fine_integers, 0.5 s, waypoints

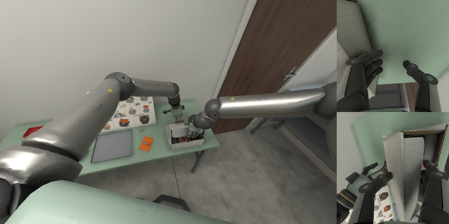R 570 -34 149, 50 19 -85, -79 -29 -53, 64, tips 0 -9 144, 23 74 146, 0 73 147, -23 73 147. L 678 42 62, 13 -20 -97, 95 29 7, 46, tips 0 33 145, 23 -31 147, 0 -31 147, -23 -31 147. Base. Camera 135 15 721, 66 13 -74, 20 -98 0
56966,-3375,14940,-21725,15100,-4376,6409,0,-901,14395,2303,7428,14633,0,7278,14683,-2303,7305,14675,67806,4241,6211,17449,23391,-1209,4594,0,3270,14506,2303,-3068,14675,0,-3094,14653,-2303,-3109,14672,0,0,0

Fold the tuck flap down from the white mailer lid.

56954,-3384,14911,-21718,15104,-4378,5906,0,-530,14174,2303,7347,14696,0,7122,14741,-2303,7022,14779,67791,4256,6218,17455,23372,-1172,4567,0,3292,14501,2303,-3041,14674,0,-3133,14654,-2303,-3071,14683,6,4,4
